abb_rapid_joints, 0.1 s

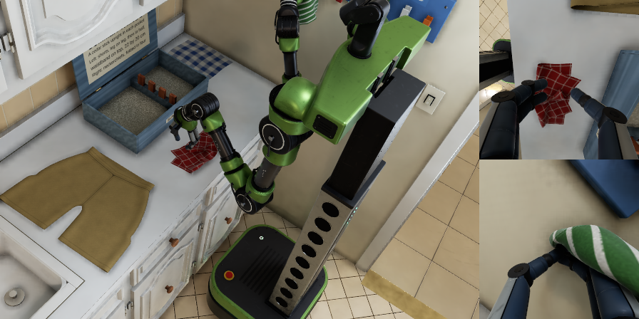R joints 5 13 145 120 43 -42, 432 -450 567, 7 -98 19, -75 -17 -63, 0, tips 0 -2 141, 12 8 146, -12 3 144. L joints -9 0 132 -8 -94 -171, 459 179 134, -2 0 -100, 100 7 -2, 35, tips 0 26 146, 12 -26 147, -12 -26 147. Torso joints 667. Base. Camera -259 1169 1539, 28 -58 -77, -79 -59 15
T_ROB_R: MoveAbsJ [4.6,13.3,145.3,120.1,43.3,-41.8], vmax, fine, tool0;
T_ROB_R: g_MoveTo 0.0;
T_ROB_R: Set_thumb [0.0,-1.6,141.4];
T_ROB_R: Set_index [11.5,7.5,146.3];
T_ROB_R: Set_middle [-11.5,2.8,143.9];
T_ROB_L: MoveAbsJ [-8.5,-0.2,132.4,-7.8,-94.0,-171.0], vmax, fine, tool0;
T_ROB_L: g_MoveTo 35.0;
T_ROB_L: Set_thumb [0.0,26.4,145.9];
T_ROB_L: Set_index [11.5,-25.7,146.8];
T_ROB_L: Set_middle [-11.5,-25.6,146.6];
Set_torso [666.5];
Set_base [0.0,0.0,0.0];

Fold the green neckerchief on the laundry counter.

T_ROB_R: MoveAbsJ [4.6,13.4,145.4,124.5,49.4,-37.2], vmax, fine, tool0;
T_ROB_R: g_MoveTo 0.1;
T_ROB_R: Set_thumb [0.0,9.5,134.7];
T_ROB_R: Set_index [11.5,-7.6,139.0];
T_ROB_R: Set_middle [-11.5,-6.5,139.5];
T_ROB_L: g_MoveTo 34.8;
T_ROB_L: Set_thumb [0.0,26.3,145.9];
T_ROB_L: Set_index [11.5,-26.2,146.9];
T_ROB_L: Set_middle [-11.5,-25.5,146.7];
